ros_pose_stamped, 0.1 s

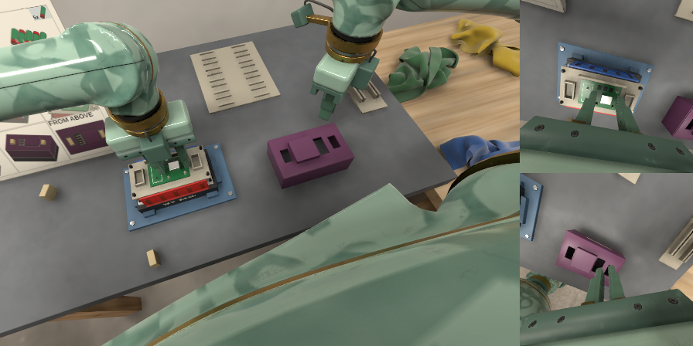R 334 -289 123, -1 0 -100, 50 -86 0, 9. L 390 -3 80, -1 0 -100, -17 -98 0, 34. Base. Head -29 62. Camera 117 -31 471, 41 -23 -88, -48 -88 0
right_pose: {position: {x: 0.3340, y: -0.2894, z: 0.1231}, orientation: {x: -0.966, y: -0.260, z: 0.003, w: 0.001}}
right_gripper: {position: 0.0094}
left_pose: {position: {x: 0.3903, y: -0.0032, z: 0.0804}, orientation: {x: -0.996, y: 0.087, z: 0.004, w: 0.001}}
left_gripper: {position: 0.0339}
base: {forward: 0.0000, left: 0.0000, turn_left: 0.000}
head: {pan: -0.501, tilt: 1.083}

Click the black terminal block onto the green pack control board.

right_pose: {position: {x: 0.3341, y: -0.2893, z: 0.1229}, orientation: {x: -0.966, y: -0.260, z: 0.002, w: 0.001}}
right_gripper: {position: 0.0097}
left_pose: {position: {x: 0.3909, y: -0.0011, z: 0.1030}, orientation: {x: -0.996, y: 0.087, z: 0.003, w: 0.001}}
